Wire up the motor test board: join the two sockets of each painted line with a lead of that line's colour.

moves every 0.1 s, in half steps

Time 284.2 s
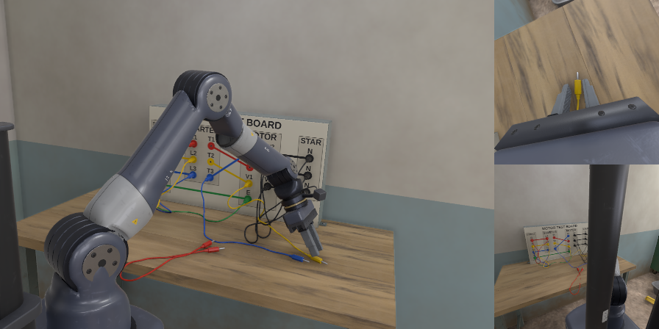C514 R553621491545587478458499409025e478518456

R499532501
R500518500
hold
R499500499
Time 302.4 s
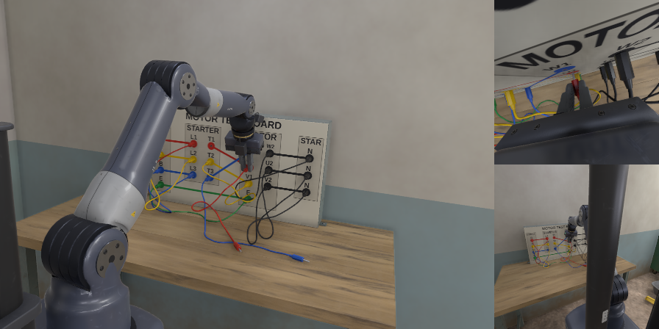C514 R505585561513592538594500467012e460514464

hold
hold
R506500514501500499500
R510500530504500499500
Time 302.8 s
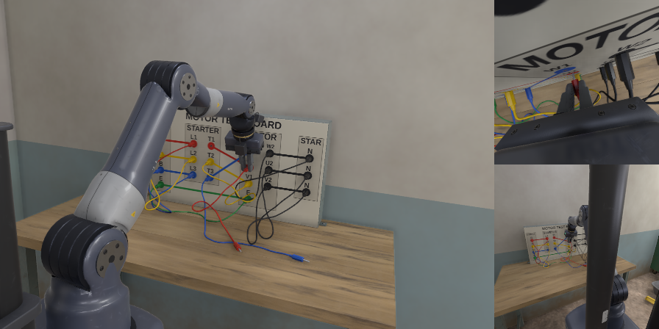C514 R505585562513592538594500467012e460514465

R512500535
R512502535506500497500
R511502528506500497500
R511500528506500497500
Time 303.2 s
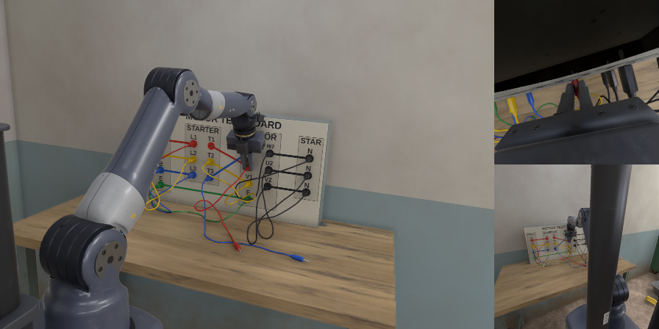C514 R506585564513592537594500467012e462518469

hold
R511502526510500496500
R506500514510500496500
R501500504507500499500
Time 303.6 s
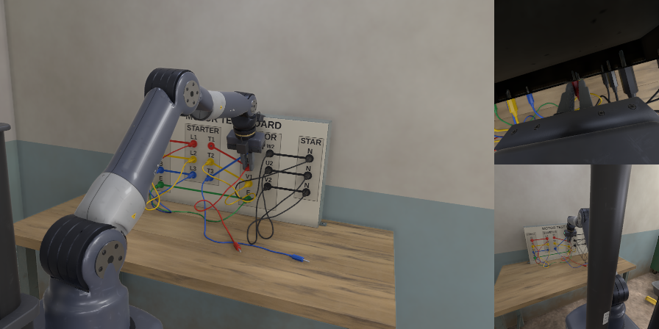C514 R506585564513592536594500467011e462518469

R501500501
R503498503504500499500
hold
hold
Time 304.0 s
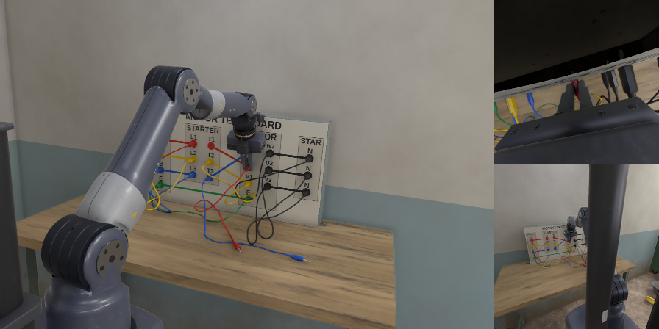C514 R506585564513592537594500467011e462517468

hold
R501498501501500499517
R500498497
R497492491
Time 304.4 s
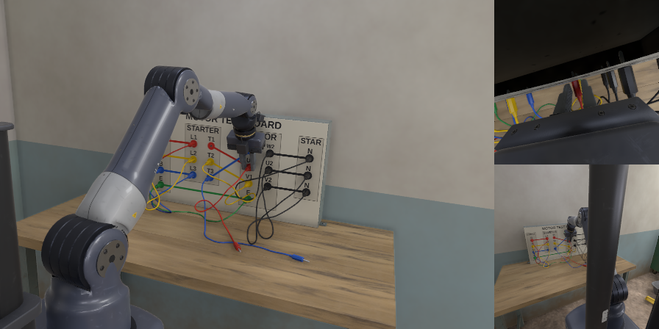C514 R506585564513592537594500467025e461516467

R494480486
R493462476
R490450465500502500500
R489438449499504501500
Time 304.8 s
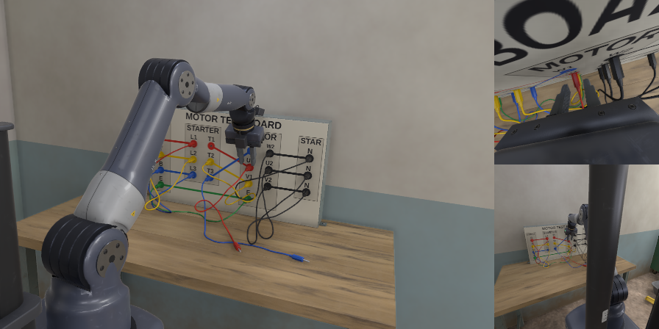C514 R505578560514592538594500466028e459512462

R489434435499506501500
R491438419497510500500
R491450408496512501500
R494470397493516504500
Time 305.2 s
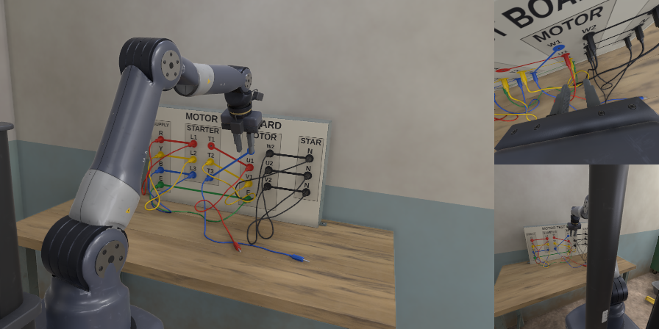C514 R502566543515592535592500460028e453502448

R498490392493520504500
R501514393493522504500
R504534398493522504500
R507554404490522504500
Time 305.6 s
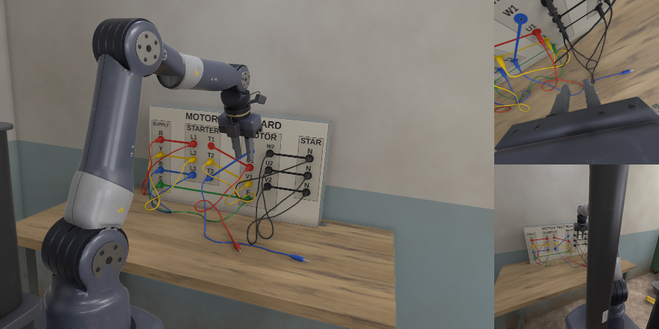C514 R502568520518594528584500446028e447496434

R508566417493520504500
R509580432493518504500
R510592445493518504500
R513594468496514504500
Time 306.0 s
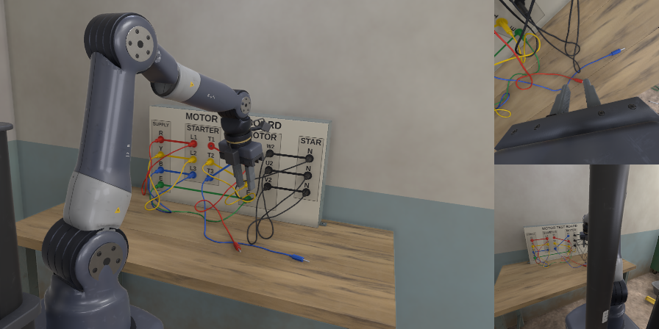C514 R504585505518596521576500435028e447495430

R514590483497510503500
R510568496499508501500
R506544500
R503520500
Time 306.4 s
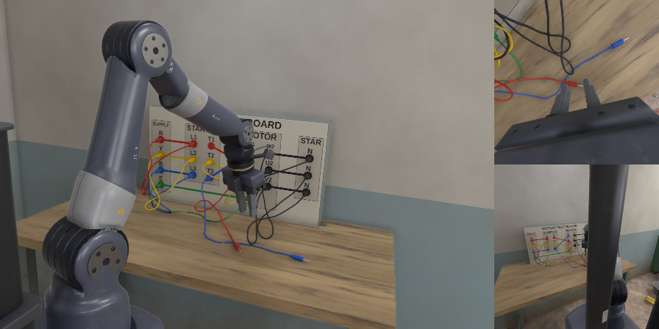C514 R506600503518597518572500430028e452498436

R500506500
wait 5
R500500500
hold
hold
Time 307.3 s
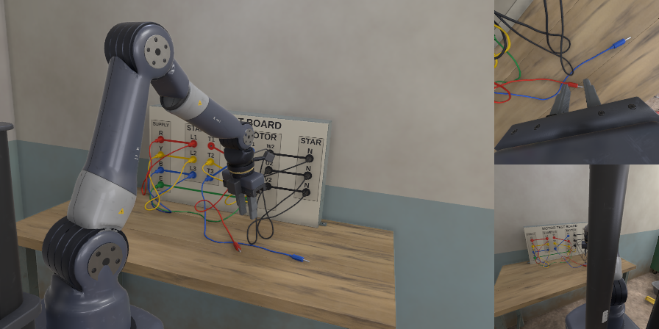C514 R506601503518597518572500430028e452498436

R500498500
hold
R500500500500504500500
R500500497500508500500
R499502496501516499500
R496504496501526499500
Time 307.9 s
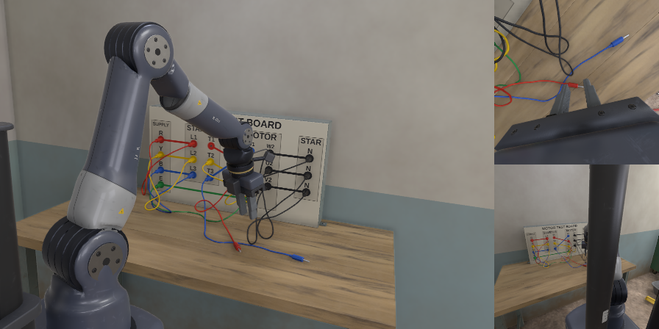C514 R506601503519597517567500426028e452498436

R494504494501534499500
R496504493501536496500
R496504493501538496500
R493504493501538499500
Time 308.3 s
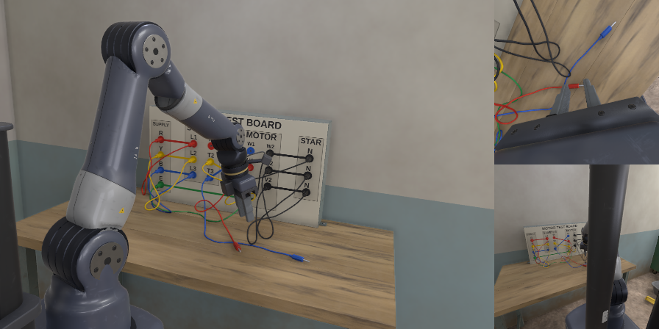C514 R505602502526596512545500411028e451498437

R493504493501538499500
R494504491501538496500
R496504493501538496500
R493504493500538497500
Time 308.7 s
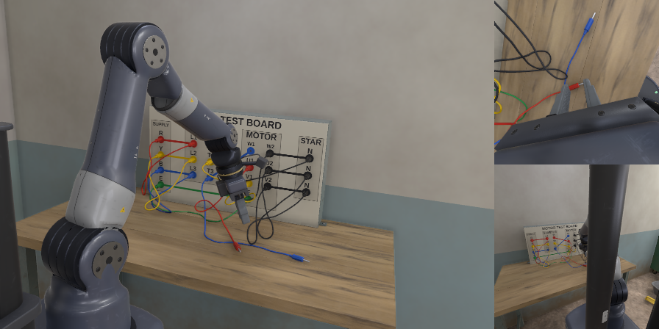C514 R504603500531595505517500402028e450498439

R493504493500538497500
R494504491500538497500
R494504491500538497500
R493504493500538497500
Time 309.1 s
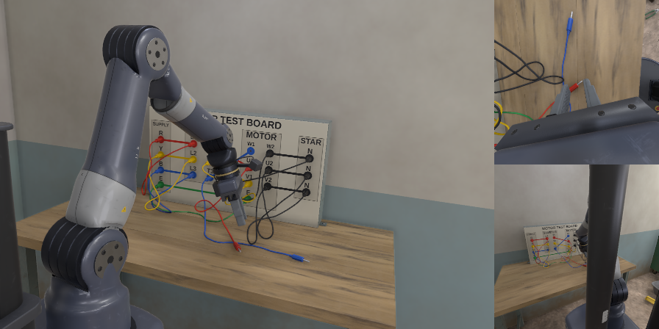C514 R502605499533594496489499401028e450499442

R493504493499538496500
R492506491499538496500
R492504491500538497500
R493504490500538497500
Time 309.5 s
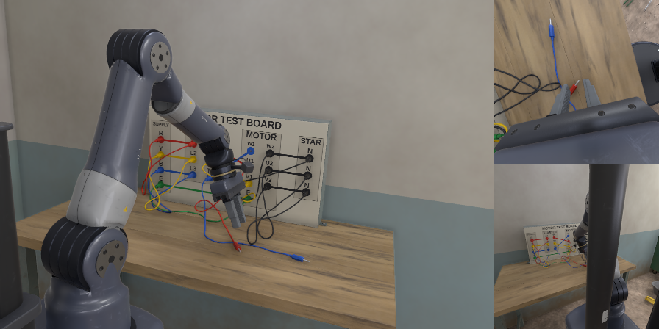C514 R501606497533593485460500408028e450500445

R492504491499538499500
R492504491497538497500
R492504491497538497500
R492506491499536499500
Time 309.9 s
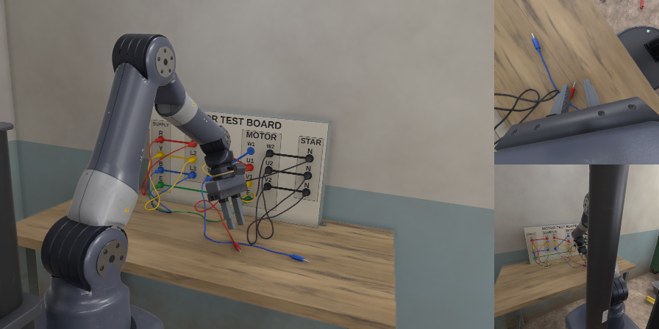C514 R499607496529592475435499424028e452502449

R492506494499536499500
R492508497497534497500
R496516507497528497500
R504530521499520499500
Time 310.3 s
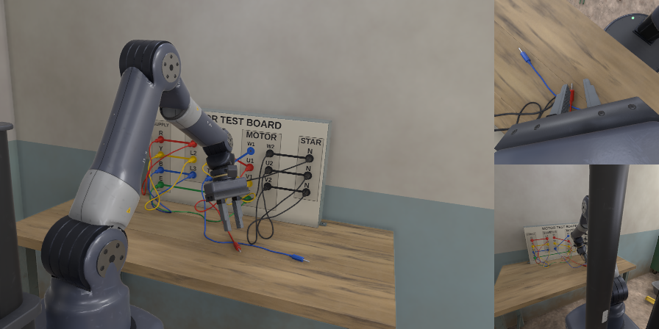C514 R497609496524591466419500442028e454505454

R511542531500512500500
R514548537
R511550534
R507546521
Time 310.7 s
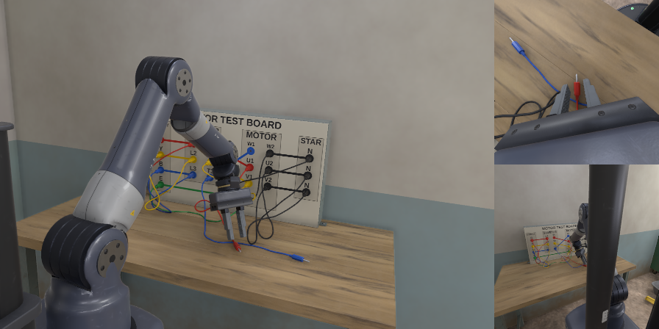C514 R500619503522591465416500447028e459513464

R504536510
R501524501
R501512499
R500504497
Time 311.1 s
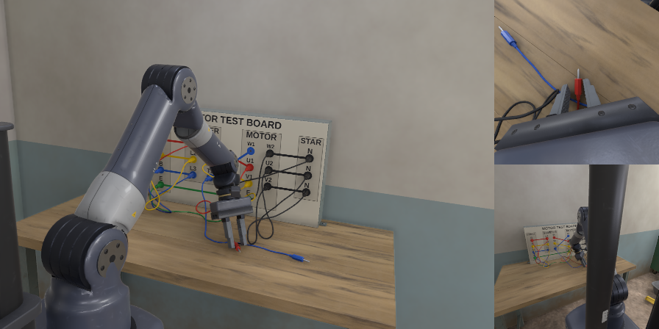C514 R500625505522591465416500446028e460516467

hold
hold
hold
hold
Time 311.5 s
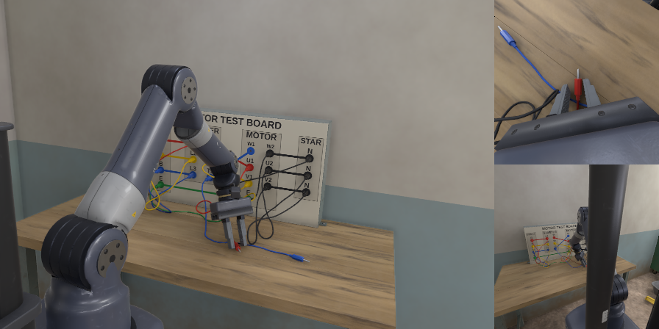C514 R500625505522591465416500446028e460516467

R500498500500500500472
hold
hold
R500500497
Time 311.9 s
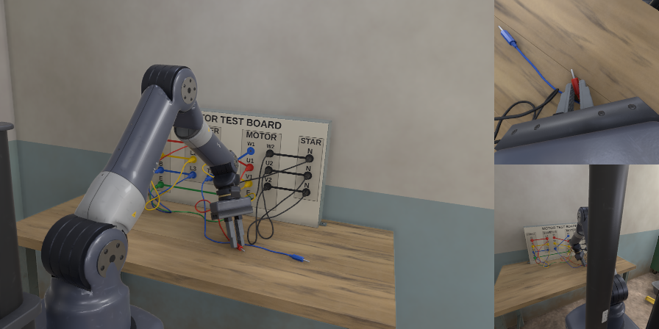C514 R500625505522591465416500446012e460516467

hold
hold
R499498496
R497490491
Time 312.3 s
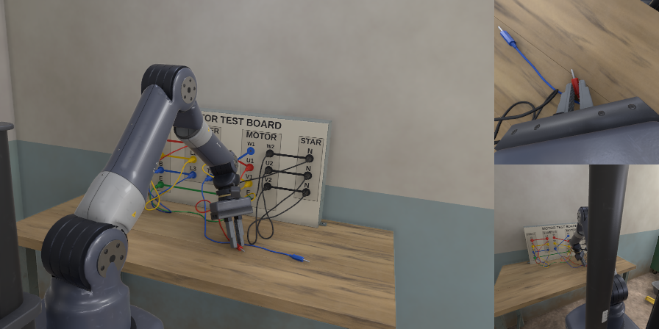C514 R500625504522591465416500446012e460516467

R495482480
R490474467
R485464459500496500500
R479454456500492500500
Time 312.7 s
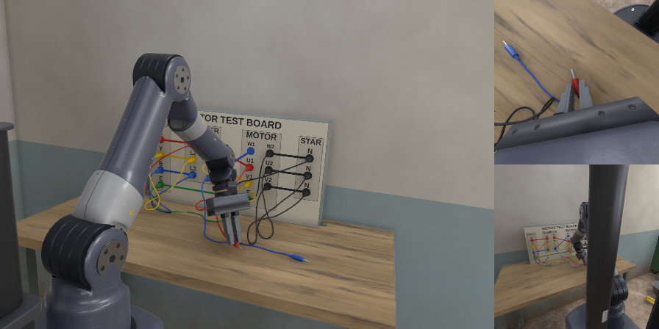C514 R497619497523591466417500444012e457510461

R475442457500486500500
R475436466499480501500
R475432480499474501500
R476428496500468500500
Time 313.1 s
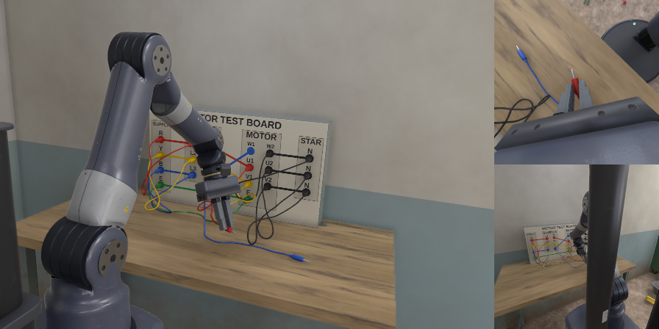C514 R492604492528591470428500431012e450501448

R477428505500464500500
R477434508500464500500
R477442511500464500500
R477448511500462500500
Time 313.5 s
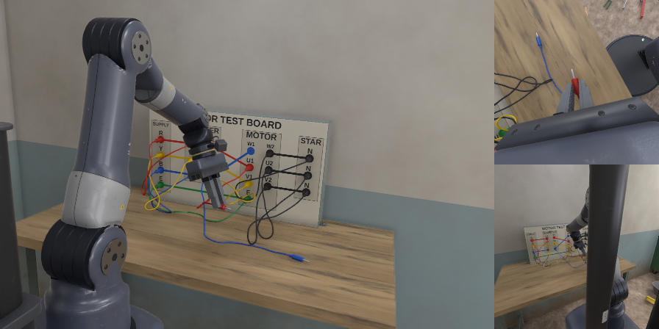C514 R487591494535591479449500414012e443497437

R479454513500462500500
R479460518500464500500
R480466528500464500500
R480470537500462500500
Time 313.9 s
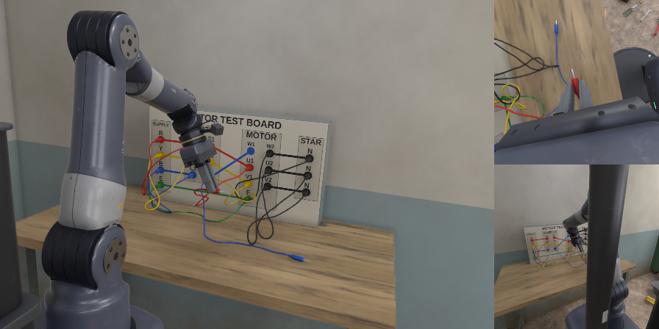C514 R482582499540591490476500403012e439495431

R481470544500462500500
R483468551500464500500
R482470556500464500500
R482470562500462500500
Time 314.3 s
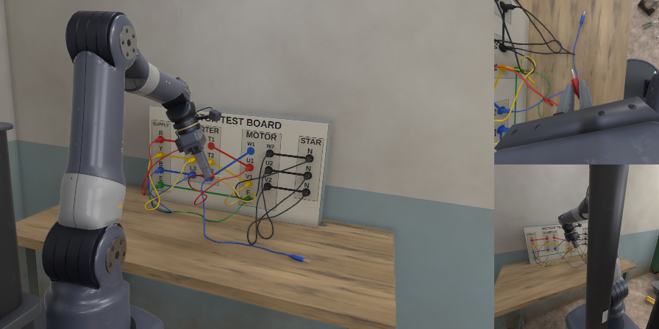C514 R478576511541591501504499400012e438495432

R484470561500462500500
R482472559501464501500
R482472559501464501500
R482474559500464500500
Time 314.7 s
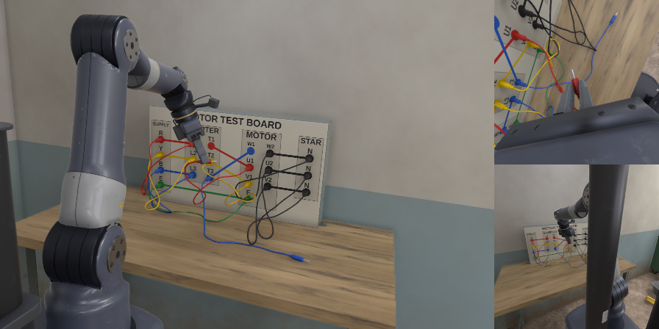C514 R474570525539591512531499405012e438496436

R482474559500462500500
R481474561500462500500
R480476559500462500500
R480478559501462501500
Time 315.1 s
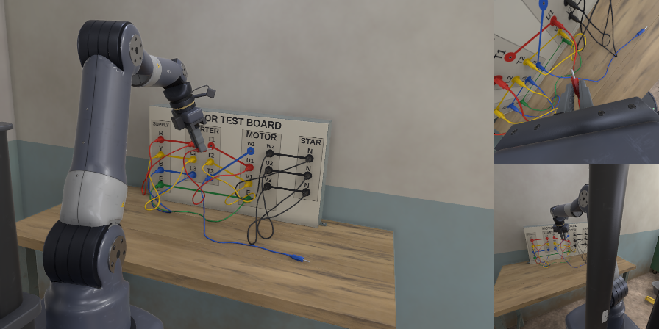C514 R470565538534592522557499418012e438498442

R481480558503464500500
R481482558503464500500
R480482559500462500500
R481484558500464500500
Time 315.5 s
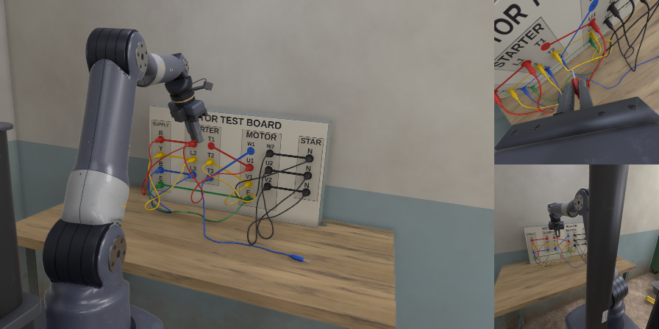C514 R466561552526592531578499437012e439500449

R480486556500464500500
R481488552501464501500
R484490549501468501500
R487492541500474500500
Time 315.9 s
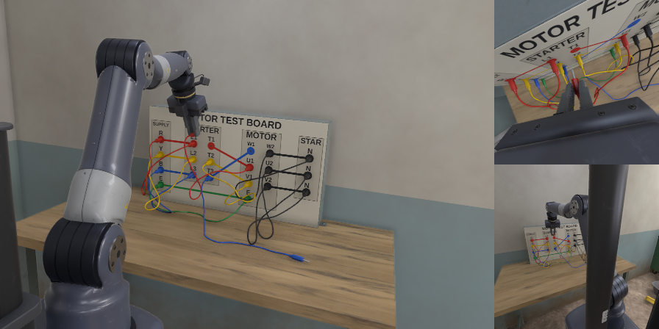C514 R462559563517592536591499458012e440504457

R488496531500480500500
R493498518501486501500
R496496510503492500500
hold
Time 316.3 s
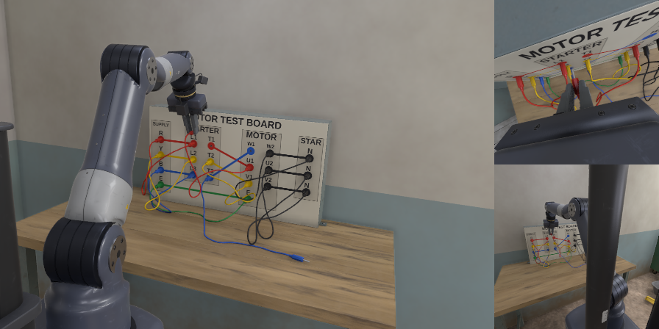C514 R460558568514591538594500467012e441507461

R500498497500500500500
hold
hold
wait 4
R511510497
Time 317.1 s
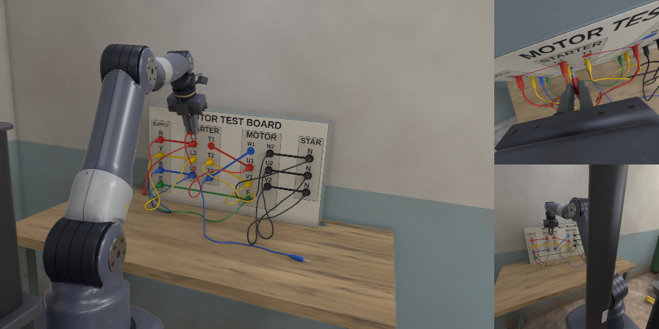C514 R460559567514592538594500467012e441507461

R521526496
R535544496
R541552499
R540544506
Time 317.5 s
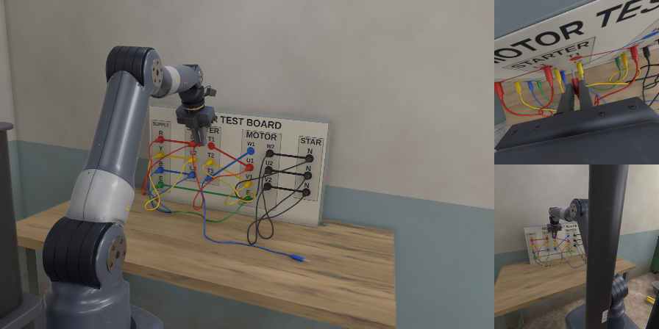C514 R468569567513592538594500467012e443508462

R530526513
R520512517
R510504518
R506498514
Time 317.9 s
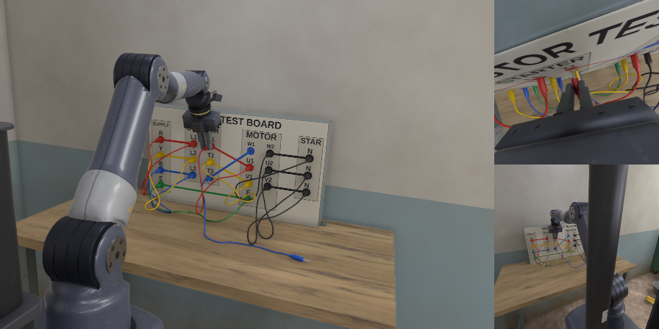C514 R471572571513592538594500467012e446511466

R504498510
hold
hold
R507500516501500499500
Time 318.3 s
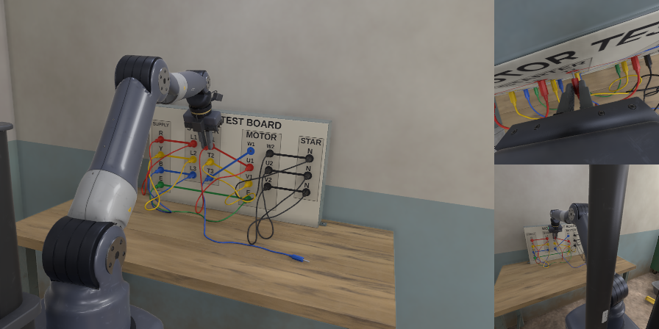C514 R472571572513592538594500467012e446512467

R511502531
R514502540506500497500
R512502538509500497500
R512502538
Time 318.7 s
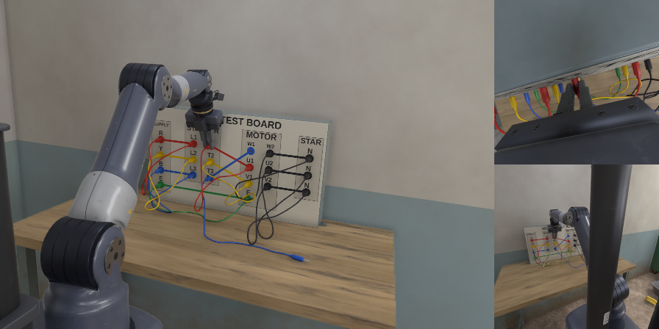C514 R473571575514592536594499467012e447516472

R511502531506500500500
R511502531508500500500
R510502527511500497500
R505502517511500497500
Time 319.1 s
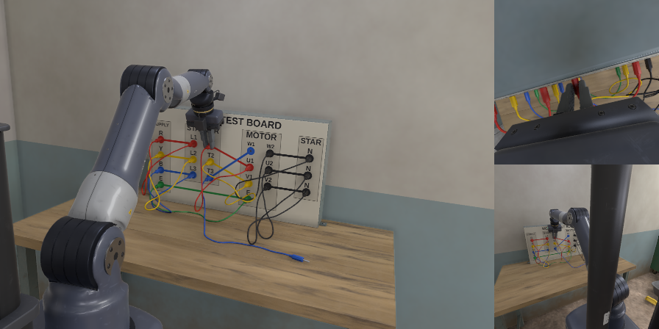C514 R473571575513593535594499467012e448517473

R503500506509500497500
R503500506
R503500506
hold
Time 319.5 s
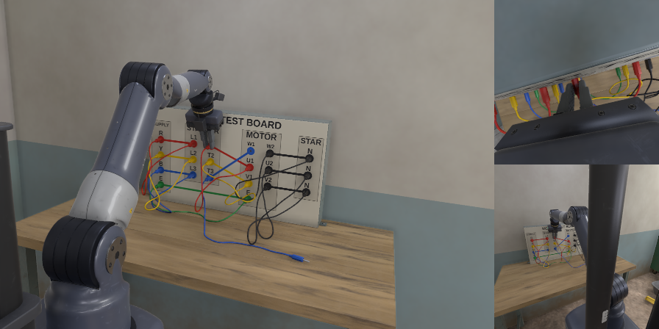C514 R473571575513592536594499467012e447515471

hold
R501500501504500499516
R500498497
R497490491
R497478486
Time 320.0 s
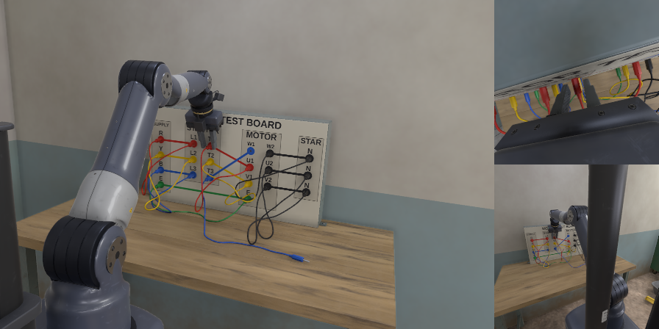C514 R473571575514592538594499467028e447514470

R496468476500502500500
R500462466500506500500
R513466453501514501500
R527480442503524500500
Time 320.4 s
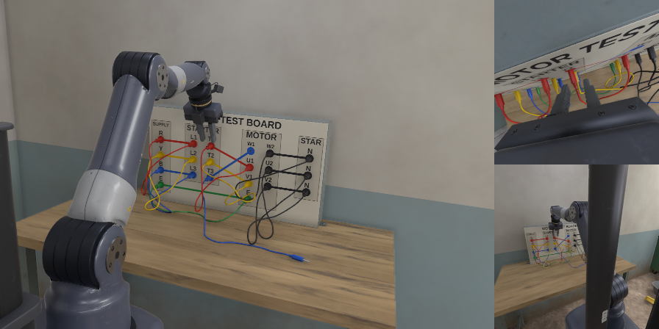C514 R473564568516591537592500462028e446509464

R539494434501532499500
R545502428501536499500
R546506424501538499500
R545508420501540499500
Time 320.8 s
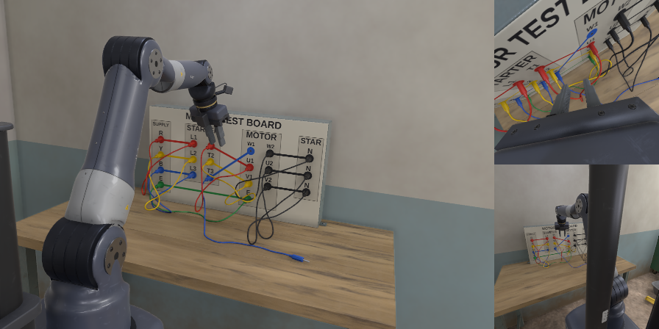C514 R482564553526591533579500439028e445503452

R545510417501540499500
R542512417501538499500
R542512417500538497500
R543514416500538497500
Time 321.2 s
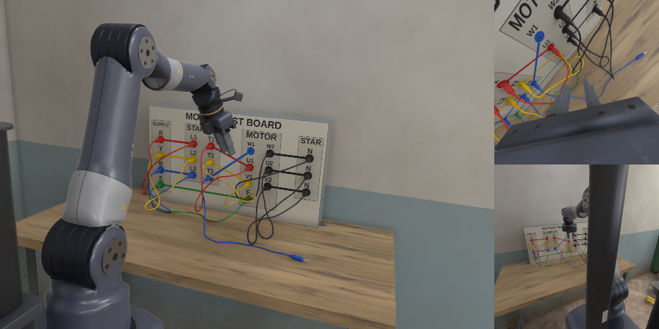C514 R491567535536590525558500418028e444498442

R543518416501538499500
R542520417501540499500
R543524418500540497500
R545528423500538497500
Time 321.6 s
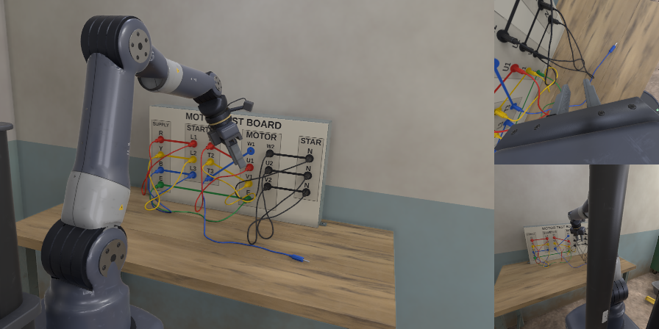C514 R501572517543589514532500405028e443496434

R546532427500538497500
R546534433500538497500
R547540437500540497500
R549546444499538499500
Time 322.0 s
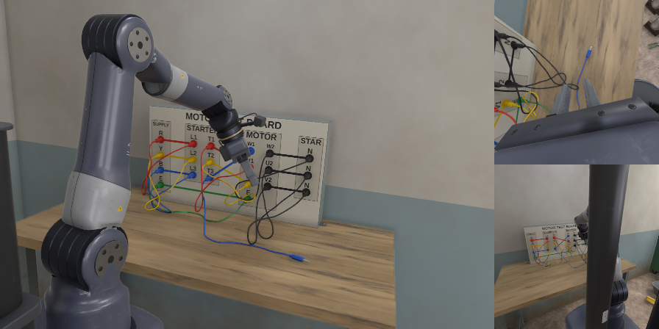C514 R511579502547588502503500400028e445496433

R553554454497538497500
R555558468499538496500
R557562484500536497500
R555564496500532497500
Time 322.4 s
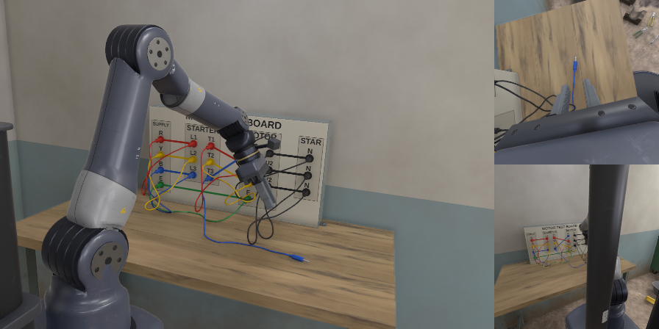C514 R523592495547587487475499403028e453500441

R544552505499522499500
R527534507499514499500
R513514504
hold
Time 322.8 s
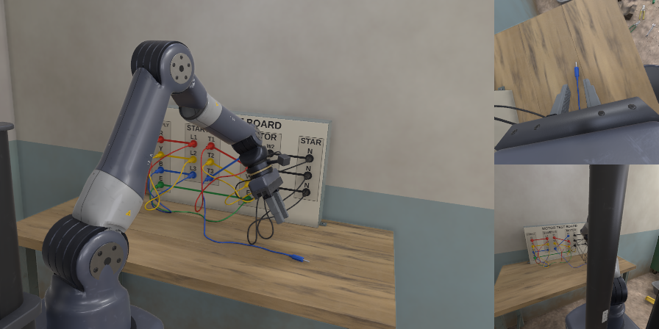C514 R529600496546587480463499407028e460505449

R499498499
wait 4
R500498500
hold
hold
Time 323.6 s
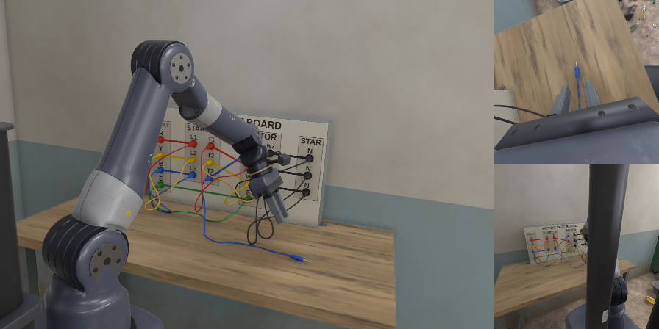C514 R529600496546586481463499407028e460505449

hold
R507510496
R516526493
R530548488
R543564483
